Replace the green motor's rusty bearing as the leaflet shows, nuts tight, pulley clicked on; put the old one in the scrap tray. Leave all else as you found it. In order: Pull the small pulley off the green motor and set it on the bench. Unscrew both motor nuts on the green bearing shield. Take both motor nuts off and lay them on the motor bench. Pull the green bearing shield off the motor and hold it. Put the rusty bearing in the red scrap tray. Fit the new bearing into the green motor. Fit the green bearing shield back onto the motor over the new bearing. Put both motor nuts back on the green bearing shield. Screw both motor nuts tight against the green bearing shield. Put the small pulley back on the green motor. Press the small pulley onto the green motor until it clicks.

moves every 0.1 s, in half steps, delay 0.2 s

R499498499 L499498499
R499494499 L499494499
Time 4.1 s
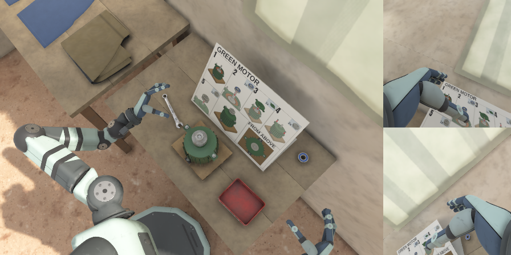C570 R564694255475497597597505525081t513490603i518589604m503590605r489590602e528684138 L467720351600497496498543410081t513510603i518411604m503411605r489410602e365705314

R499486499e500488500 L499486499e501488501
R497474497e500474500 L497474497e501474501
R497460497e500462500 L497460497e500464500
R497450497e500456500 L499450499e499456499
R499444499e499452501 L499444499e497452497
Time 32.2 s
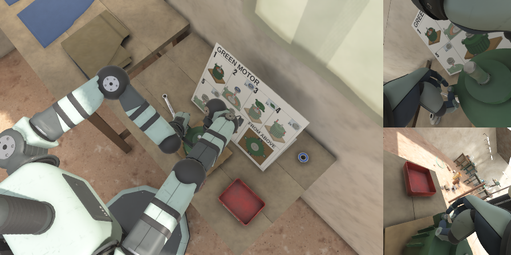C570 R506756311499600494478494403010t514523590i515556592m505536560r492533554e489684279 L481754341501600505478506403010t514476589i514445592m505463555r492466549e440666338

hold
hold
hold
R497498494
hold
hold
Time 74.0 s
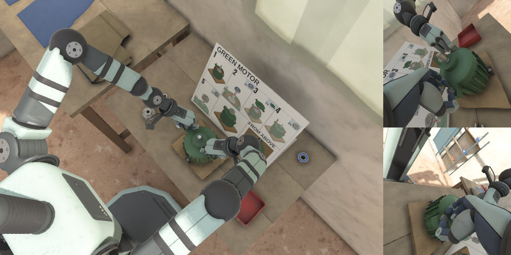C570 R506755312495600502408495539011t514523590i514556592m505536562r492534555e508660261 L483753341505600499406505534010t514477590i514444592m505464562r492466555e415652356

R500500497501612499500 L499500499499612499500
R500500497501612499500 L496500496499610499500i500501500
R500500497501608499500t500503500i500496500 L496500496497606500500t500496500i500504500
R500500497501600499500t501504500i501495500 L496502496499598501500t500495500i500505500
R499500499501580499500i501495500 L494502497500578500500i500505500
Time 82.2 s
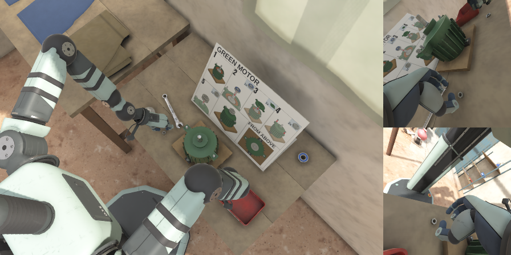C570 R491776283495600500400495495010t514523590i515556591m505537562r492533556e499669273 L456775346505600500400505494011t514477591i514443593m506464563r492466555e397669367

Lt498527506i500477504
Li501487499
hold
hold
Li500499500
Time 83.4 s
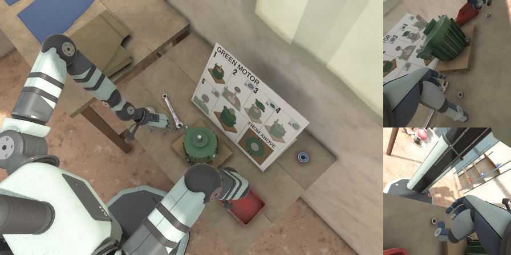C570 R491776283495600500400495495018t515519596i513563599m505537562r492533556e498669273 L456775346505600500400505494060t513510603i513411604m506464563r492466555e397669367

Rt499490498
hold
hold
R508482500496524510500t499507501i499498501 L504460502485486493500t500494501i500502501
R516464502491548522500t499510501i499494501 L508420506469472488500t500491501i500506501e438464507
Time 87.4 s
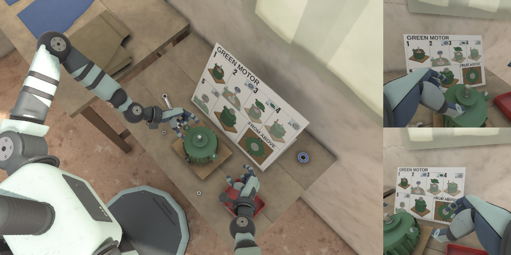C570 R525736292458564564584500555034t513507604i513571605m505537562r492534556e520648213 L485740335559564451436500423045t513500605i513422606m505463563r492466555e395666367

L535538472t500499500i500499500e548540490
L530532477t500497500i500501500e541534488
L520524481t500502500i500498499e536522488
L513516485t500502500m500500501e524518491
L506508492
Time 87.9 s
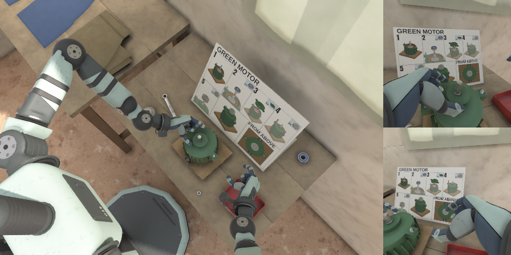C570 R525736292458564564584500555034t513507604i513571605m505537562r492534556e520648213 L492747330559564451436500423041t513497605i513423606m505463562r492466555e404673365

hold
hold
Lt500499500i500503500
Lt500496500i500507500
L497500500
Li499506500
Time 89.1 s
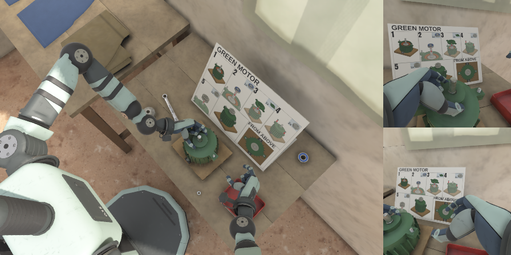C570 R525736292458564564584500555034t513507604i513571605m505537562r492534556e520648213 L494750328559564451436500423036t513497605i512433605m505463563r492466555e407675364

Lt503454486i506542481m500500497r500500497
Lt503453484i506544479m500500497
L499498499500500500500r500500498
Lm500500497r500500498
Lt504455484r500500498
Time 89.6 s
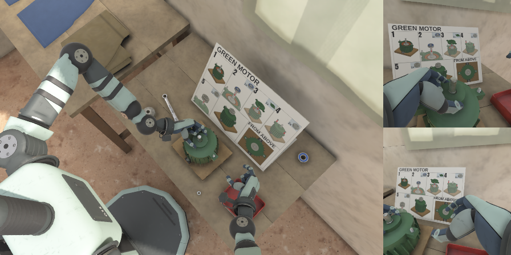C570 R525736292458564564584500555034t513507604i513571605m505537562r492534556e520648213 L494750328559564451436500423031t513492605i513434605m505463559r492466552e407675364

L499498501t504457485i506543480m500500497r500500498
L499486501t504455484i506545478r500500498
L499468501t504458486i506543481m500500498r500500498
L500438500t504457486m500499498r500499498
L499416501t505455484i507545479
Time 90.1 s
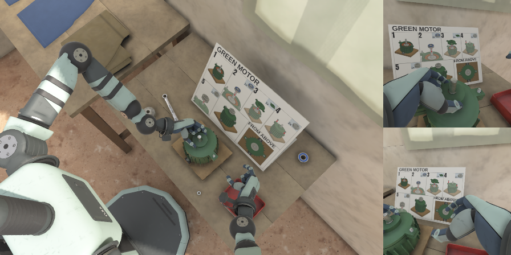C570 R525736292458564564584500555034t513507604i513571605m505537562r492534556e520648213 L494748328559565451436500423031t513492605i513434605m505463554r492466549e407674364

L490406507
R491498503 L480412519r499499499
R464496523 L458440543
R437494547 L438468568
R421494562 L427482583e387506514
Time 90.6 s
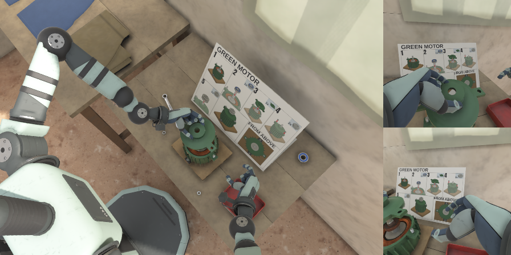C570 R524736293458564564584500555034t513507604i513571605m505537562r492534556e520648213 L492728331559564451436500423031t512491605i512433605m505462553r491464547e400659365

R421498562 L426486585
R434512555 L427486580
R445524550 L429484576
R458536546 L432486576
R468538542 L435488573
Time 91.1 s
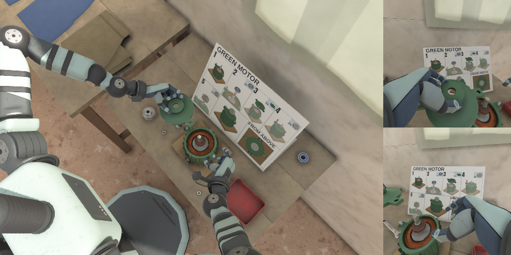C570 R506737308458564564584500555034t513507604i513571605m505537562r492534556e519649228 L473724352559564451436500423031t512491605i512433605m505462553r491464547e371659367

R481526526 L458490546
L484494512
hold
hold
hold
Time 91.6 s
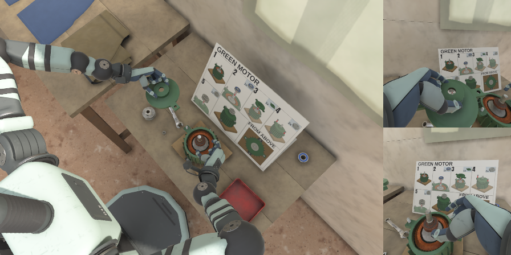C570 R500743316458564564584500555034t513507604i513571605m505537562r492534556e518656240 L461723365559564451436499423031t512491605i512433605m505462553r491464547e353663363

R497498497500498500500
hold
hold
hold
hold
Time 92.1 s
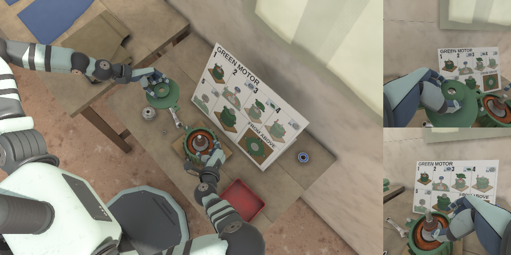C570 R500743316457564563583500556034t513507604i513571605m505537562r492534556e518656240 L462723365559564451436499423031t512491605i512433605m505462553r491464547e353663363

hold
Lt507457484
R502500496 L500496497
R503500494
L500496497501500499500
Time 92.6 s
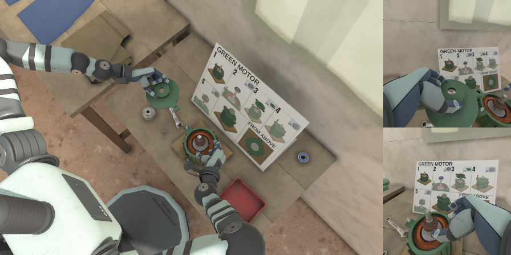C570 R500743316457564564583500556034t513507604i513571605m505537562r492534556e518656240 L462722365559564451436499423031t512491605i512433605m505462553r491464547e353663363

hold
hold
R490514515t500501500i500499500
R481530532
R478536535
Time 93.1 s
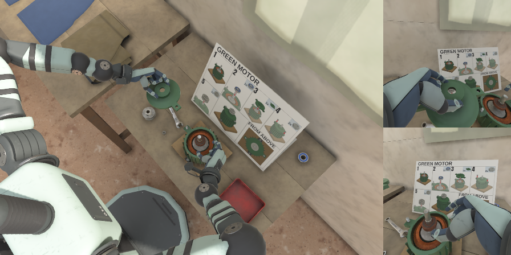C570 R500744315458564564583500555034t513507604i513571605m505537562r492534556e518656239 L462722364559564451436500423030t514490605i512432605m505462553r491464547e353663363

R481530529 Lt504458485i508547478
R484522521
R487516512
R494508506
hold
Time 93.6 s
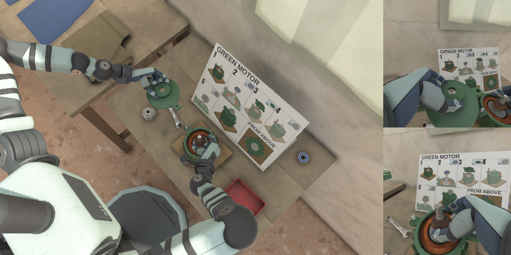C570 R496752324457564563583500556033t513508604i513570605m505537562r492534556e516664249 L462723365559564451436500423030t514490605i511432605m505462553r491464547e353663363

L500496497
Rt500502500i500498500 Lt503458485
Rt500505500i500495500
Ri500495500
Rt500505500i500495500
Rt499500500i500495500
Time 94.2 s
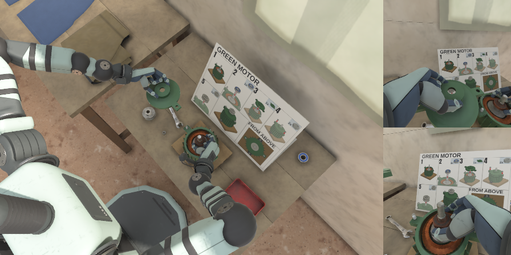C570 R495753325458565564583500555029t513511605i513567605m505537562r492534556e516665250 L462722365559564451436500423030t514490605i511432605m505462553r491464547e353663364

Rt500499500i500495500
Ri500495500
Ri500495500 Lt502458485i509547478
Rt500502500i500498500
Rt501508499i501494498m500500499r500500499
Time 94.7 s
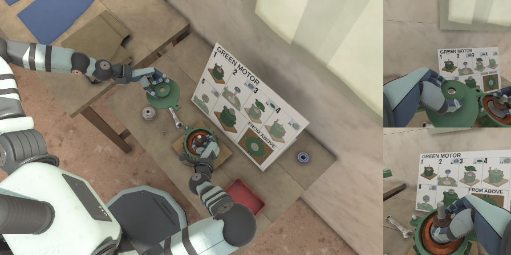C570 R495753325458565564583500555026t513511605i513561605m505537562r492534556e516665250 L462722365559564451436500423030t513490605i511432605m505462553r491464547e353663364

Rt501515498i502488497m500500497r500500497
Rt501517497i502485496
Rm500500497
Rt501516497i501484496m500500497r500500498
Rr500500498
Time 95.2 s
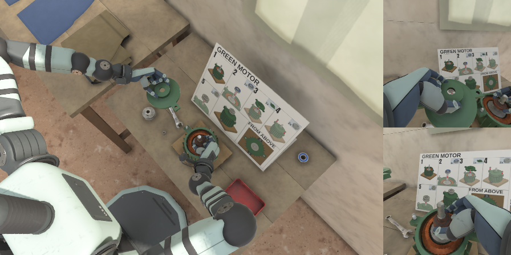C570 R495753325458565564583500555022t513513604i513559605m505537560r492534553e516665250 L462722365559564451436500423030t510489604i512432605m505462553r491464547e353663364

Rm500500497r500500498
hold
R499496496m500500498r500500498 Lt507459486
R499482496m500500498r500500498
R500464497
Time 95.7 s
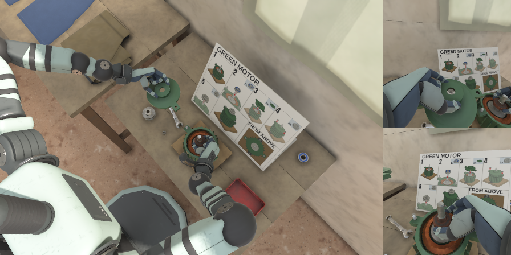C570 R495753325458564564583500556022t513513604i512559605m505537556r492534551e516665250 L462722365559564451436500423030t510489604i512432605m505462553r491464547e353663364

R500440497i503484496m500501498r500501498
R503422492500502500500
R516428471496512498500
R534448448489524497500 Lt507458485
R550474428483536497500r499501499
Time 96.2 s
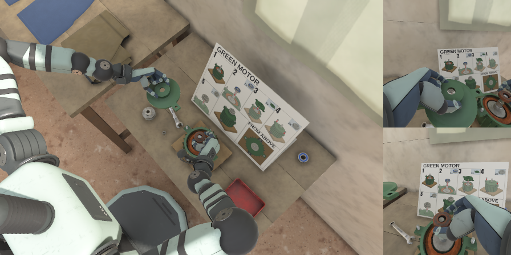C570 R496739324458565564584500554023t513513604i513559605m505538553r492535548e515654246 L462722365559564451436500423030t511490604i512432605m505462553r491464547e353663363

R558492416480542497500
R563500409480546497500
R563502409480546494500
R564506411480544494500
R564512414480544494500e477484531
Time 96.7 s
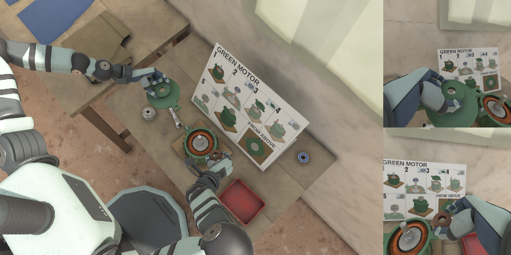C570 R509735306480574564596504526023t512513604i513559605m505538553r491536547e510638239 L462722364559564451436500423030t512490604i512432605m505462553r491464547e353663364

R560528418482540495500
R554550426485534495500
R544574442489522497500
R531592457496512498500
R522602468
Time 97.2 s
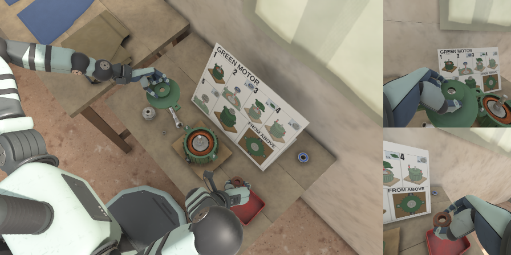C570 R526743283506585553599501488023t512513604i513559605m505538553r491536547e506636246 L462722365559564451436500423030t513490604i512432605m505462553r491464547e353663364

R516598473
R509560483
hold
R497500497
R497498497
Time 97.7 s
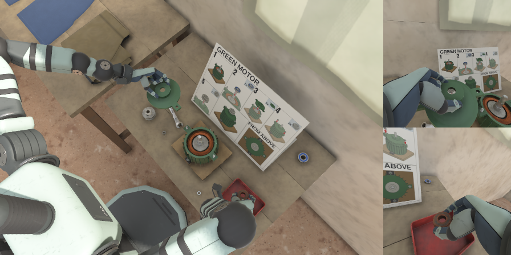C570 R531765277508585551599500484023t512513604i513559605m505538553r491536547e514657250 L462722364559564451436500423030t513490604i512432605m505462553r491464547e353663364

hold
hold
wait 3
Rt502516498r500501500
R499498499
hold
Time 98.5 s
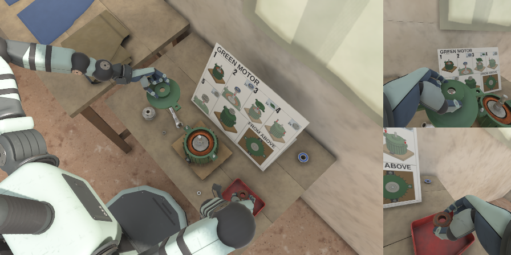C570 R531765277508585551599500484023t512513604i513559605m505538553r491536547e514657250 L462722365559564451436500423030t513490604i512432605m505462553r491464547e353663364

hold
R499528496
R499556493499502501500
R499566493
R500560497
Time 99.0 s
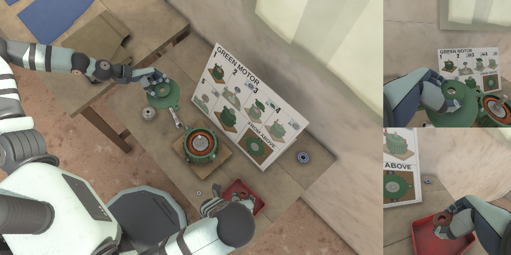C570 R531767277508585551599500484023t513513605i513559605m505538553r491537547e515659250 L462722364559564451436500423030t513490604i512432605m505462553r491464547e353663364

R499544499
R497526497t502512498i501488497
R497510497t500504499i500496499 Lt504458485
R500502497t500499500i500501500
R500500497
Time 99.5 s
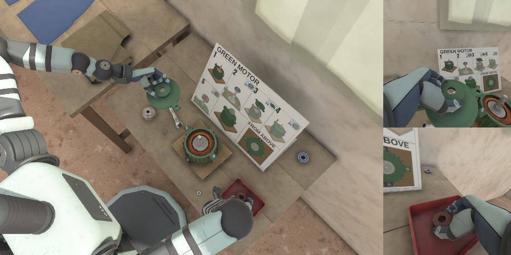C570 R531780276508586550599500483023t513513605i513559605m505538553r491537547e515672253 L462722365559564451436500423030t513490604i512432605m505462553r491464547e353663364

Rt500499500i501501500
hold
Rt500497500i500503500
Rt500495500i500508500m500499503r500499502
Ri500508500m500499506r500499504
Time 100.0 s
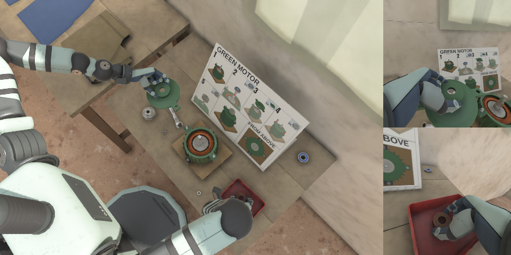C570 R531781276508586550599500483026t513511604i513561605m505538553r491537547e515673253 L462722365559564451436500423030t512490604i512432605m505462553r491464547e353663364

Rt500498500i500506500m500499506r500499504
Rt500501500m500500505r500499505
Ri499501500m500500504r501499504
R500494497r501499504
R500468497
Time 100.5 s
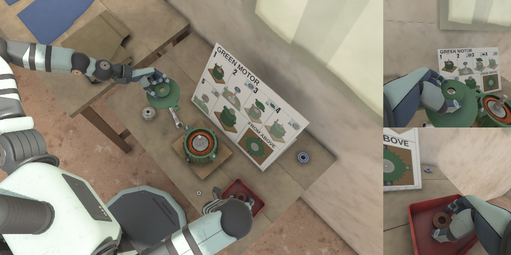C570 R531781276508586550599500483034t513507604i513570605m505536559r491535551e515673253 L462722365559564451436500423030t512490604i512432605m505462553r491464547e353663364

R500440497t500498500i500502500
R506426500501500499500e495428491
R518430505504498499500e492428488
R545446518508496500500
R574458531513494499500
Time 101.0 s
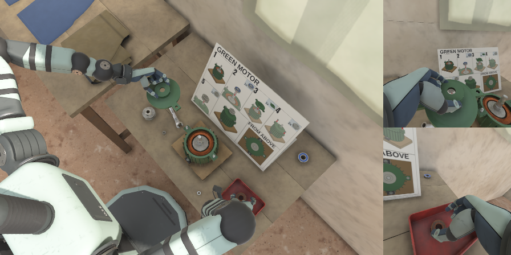C570 R532771276509586551599500483035t513507604i512572605m505536562r492534555e515663251 L462722364559564451436500423030t512490604i512432605m505462553r491464547e353663364

R590466539516492499500
R591470537516492499500
R591470537517492498500
R590470536517492498500
R590470536517492500500
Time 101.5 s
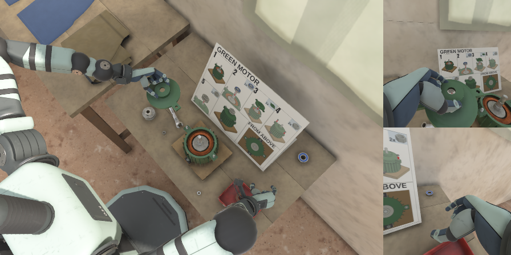C570 R550760285506580560599501489036t513506604i513572605m505536562r492534555e515653247 L462722365559564451436500423030t512490604i512432605m505462553r491464547e353663364

R591470537517492500500
R588470537517492498500
R588472537517494498500
R588472537516494499500
R584472536516494499500
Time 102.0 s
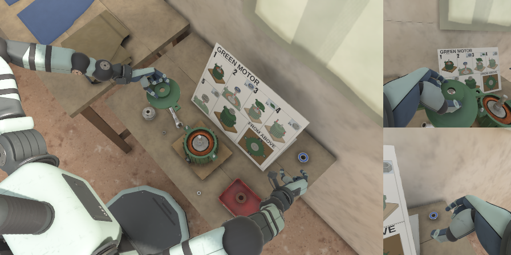C570 R575752296502569572600501496036t513506604i513572605m505536562r492534555e518659243 L462722364559564451436500423030t512490604i512432605m505462553r491464547e353663364

R552480522510496499500
R517492506
hold
hold
R497498497501500499500
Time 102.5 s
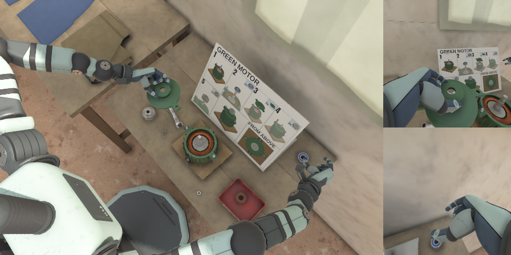C570 R591747303499562578600501501036t513506604i513572605m505537562r492534555e520671241 L462722364559564451436500423030t512490604i512432605m505462553r491464547e353663363

hold
hold
hold
hold
R497500497 L497500497e504506502
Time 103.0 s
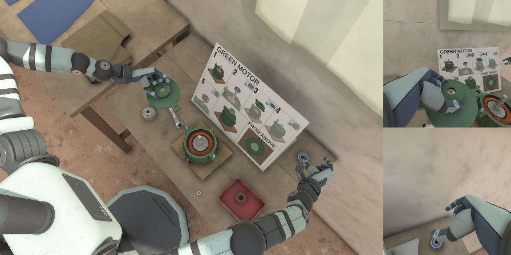C570 R591747303500562579600500501036t513506604i513572605m505537562r492534555e520671241 L462722364559564451436500423030t512490604i512432605m505462553r491464547e353663364

R497512497e498518507 L497510497e501516501
R499528499e498534507 L499526499e504528502
R499542499e498548504 L499540499e507536502
R499552499e500558503 L499550499e508544503
R499546499e501554501 L499546499e508542503
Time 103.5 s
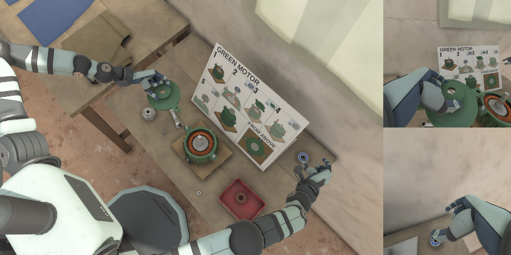C570 R591751303500562579600500500036t513506604i513572605m505537562r492534555e520674242 L462727364559564451436500423030t512490604i512432605m505462553r491464547e353666364

R499538499e500546500 L499538499e504536502
R499534496e500542500 L497532497e503538500
R497540494e499546501 L497536497e504540502
R499534499e500542503 L499532499e504536502
R497534500e500542503 L499534499e507534502
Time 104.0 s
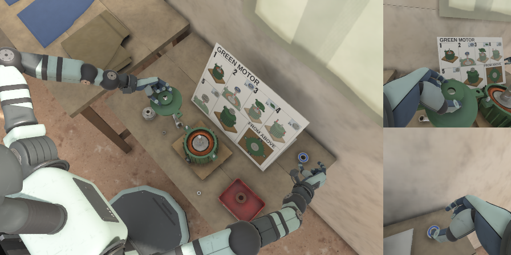C570 R591763303500562579600500500036t513506604i513572605m505537562r492534555e520687242 L462739364559564451436500423030t512490604i512432605m505462553r491464547e354677364

R499534499e499542501 L499534499e504536502
R497534497e500542500 L497534497e504536502
R497526497e500534500 L497524497e501532499
R497512497e499522501 L497512497e499524499
R500502497 L499500499
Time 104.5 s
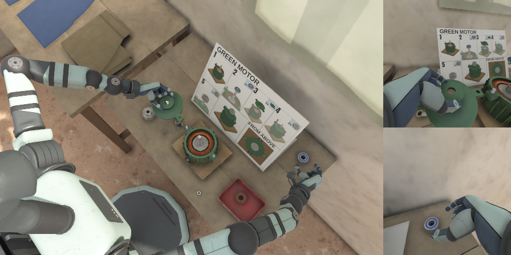C570 R591772303500562579600500501036t513506604i513572605m505537562r492534555e520696242 L462748365559564451436500423030t512490604i512432605m505462553r491464547e354687364

R499496499
hold
hold
R501516518t500501500i500499500
R505532537t500504500i500497500
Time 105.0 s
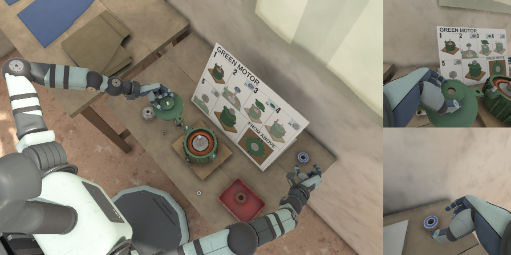C570 R591774303500562579600500500036t513506604i513572605m505537562r492534555e520698242 L462750364559564451436500423030t511490604i512432605m505462553r491464547e353691363

R505538540t500509500i500492500m500500499r500500499
R504530533t500502500i500499500m500500501r500499500
R501522527t500498500i500502500r500500501
R500514520m500500501
R497506508
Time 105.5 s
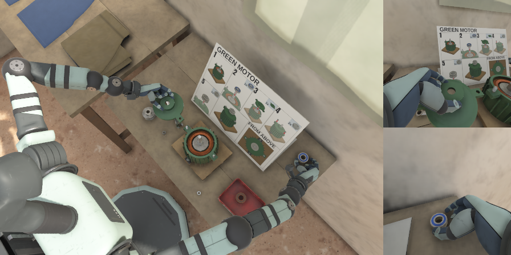C570 R593782312500562579600500501028t513511605i513568605m505536562r492534555e518710246 L462750365559564451436500423030t511490604i512432605m505462553r491464547e353691363

R496500501
Lt506458485
hold
hold
hold
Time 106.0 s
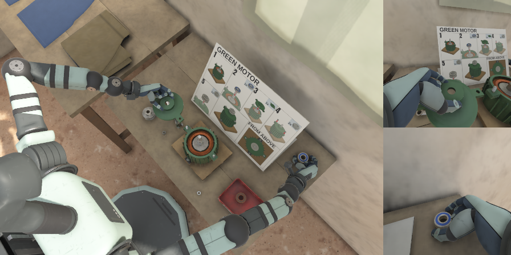C570 R593783314500562579600500500033t513508605i513571605m505536563r492534556e517715247 L462750364559564451436500423030t512490604i512432605m505462553r491464547e353691363

hold
Rt500504500i500497500
Rt500505500i500495500
Rt500505500
Rt500504500i500495500
Rt500504500i500495500
Rt499504500i500495500
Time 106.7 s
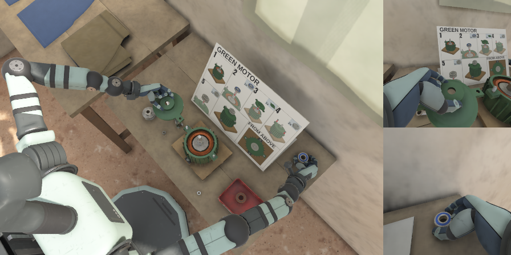C570 R593783314500562579600500500027t513512605i513567605m505536563r492534556e517715247 L462750365559564451436500423030t512490604i512432605m505462553r491464547e353691363

Rt499504500i499495500
Rt500502500i500497500
Rt500508499i501491499m500500498r500500498
Rt501514497i502486497m500500497
Rr500500497
Rt500507498i500492498m500500497
Rt500505499i500494499m500500497r500500498
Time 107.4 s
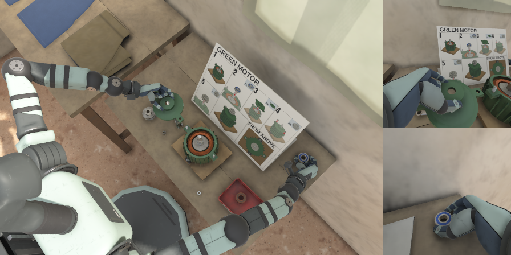C570 R593783314500562579600500500020t513516605i513562606m505537561r492534554e517715247 L462750365559564451436500423030t512490604i512432605m505462553r491464547e353691363

Rr500500498
Ri500495499m500500497r500500498
R499496496r500500498 L500492497
R499484496e497496500 L500482497e504484502
R499468496m500501498r500501498e497480500 L499468499e504468502
R497452500e499464501 L497454497e504452502
R496444498e501452501 L497444497e501452499
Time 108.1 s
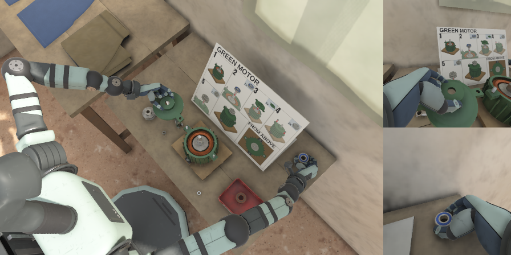C570 R593782314500562578600500500021t513515604i512562605m505537556r492534550e517714247 L462749364559564451436500423030t512490604i512432605m505462553r491464547e353690363

R497442497t500508499i501492499r499501499e501452501 L497444497e501456499
R499448496t500509499m500500499r499501499e500458500 L497450497e503456500
R497456497t500510499i501491499r500501499e499466501 L499456499e506456503
R497458497t501511498i501489498r500500499e499468501 L499456499e507454502
R497456497t501511498i501488497e499466501 L499456499e506456503
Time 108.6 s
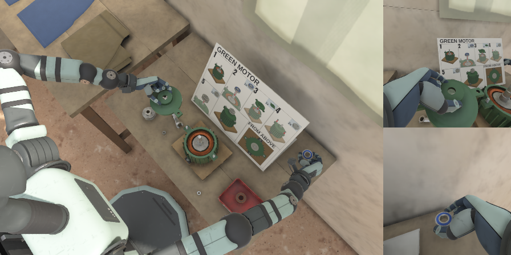C570 R593770314500562579600500500022t513516604i512562605m505538554r491536548e518700247 L462737364559564451436500423030t512490604i512432605m505462553r491464547e352678363

R497454497t502513498i502486497r500500499e499466501 L499454496e506456503
R497456497t501514497i502485496e497468500 L497456497e507454502
R497464497i502486497e497480500 L497464497e508456503
R497480497t501515497 L499480499e510472504
hold
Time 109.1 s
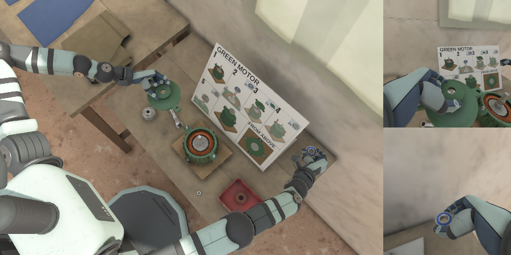C570 R593758314500562579600500501021t513516604i512561605m505538553r491536547e517689247 L462724364559564451436500423030t512490604i512432605m505462553r491464547e352666363

R497500497
hold
hold
R493492493
R475484474500494500500
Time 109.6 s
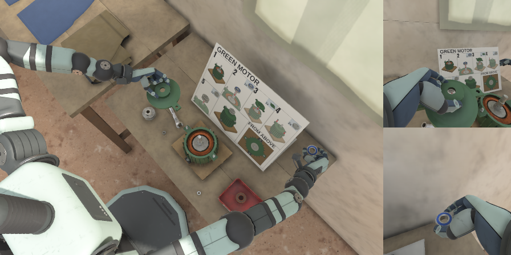C570 R593756314500562579600500500021t513516604i512561605m505538553r491536547e517688247 L462723365559564451436500423030t512490604i512432605m505462553r491464547e353663364

R457474455500490500500
R443468441500488500500
R435464432500486500500
R429462429500484500500
R428462430501482501500
